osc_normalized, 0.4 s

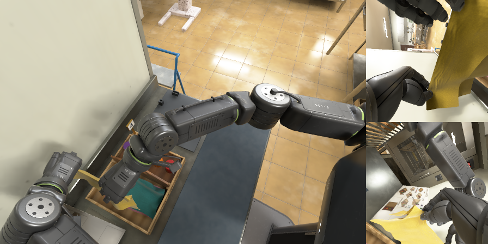R 592 250 375, 37 25 -89, -3 97 25, 0, tips 13 36 105, 17 46 107, 4 44 107, -11 38 103, -23 40 92. L 754 265 373, 66 5 -75, -15 99 -6, 0, tips 14 -37 102, 17 -48 105, 4 -48 104, -10 -43 102, -24 -45 92. Base. Camera 391 239 857, 29 -44 -85, -86 -51 -3

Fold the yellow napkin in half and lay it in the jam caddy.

[0.001, -0.001, -0.135, 0.000, 0.000, 0.000, 1.00, 0.000, 0.000, 0.000, 0.000, 0.000, 0.000, 0.000, 0.000, 0.000, 0.000, 0.000, 0.000, 0.000, 0.000, 0.000, -0.001, -0.002, -0.131, 0.000, 0.000, 0.000, 1.00, 0.000, 0.000, 0.000, 0.000, 0.000, 0.000, 0.000, 0.000, 0.000, 0.000, 0.000, 0.000, 0.000, 0.000, 0.000, 0.000, 0.000, 0.000]
